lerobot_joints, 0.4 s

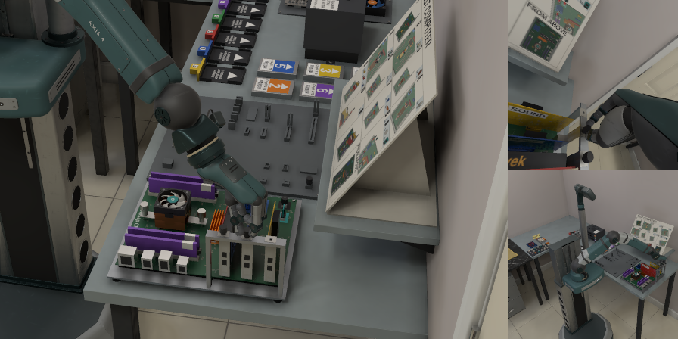R joints -63 49 79 10 0, 375 644 150, 4 8 -100, 45 89 9, 0, tips 8 38 124, 17 57 126, 7 44 70. Torso joints 624. Base. Camera 1377 803 1040, -79 -12 -60, -16 99 2
{"j1.pos": -62.8, "j2.pos": 48.9, "j3.pos": 78.7, "j4.pos": 10.2, "j5.pos": -0.1, "grip.pos": 0, "thumb_x.pos": 8.2, "thumb_y.pos": 38.3, "thumb_z.pos": 123.6, "index_x.pos": 17.3, "index_y.pos": 57.1, "index_z.pos": 125.7, "middle_x.pos": 6.6, "middle_y.pos": 44.2, "middle_z.pos": 70.5, "t1.pos": 624.0, "forward.pos": 0.0, "left.pos": 0.0, "turn_left.pos": 0.0}

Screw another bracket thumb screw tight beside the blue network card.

{"j1.pos": -62.8, "j2.pos": 48.8, "j3.pos": 78.9, "j4.pos": 10.2, "j5.pos": 0.0, "grip.pos": 6, "thumb_x.pos": 17.8, "thumb_y.pos": 30.3, "thumb_z.pos": 124.7, "index_x.pos": 15.6, "index_y.pos": 63.2, "index_z.pos": 125.8, "middle_x.pos": 6.6, "middle_y.pos": 44.1, "middle_z.pos": 70.1, "t1.pos": 624.1, "forward.pos": 0.1, "left.pos": 0.0, "turn_left.pos": 0.0}
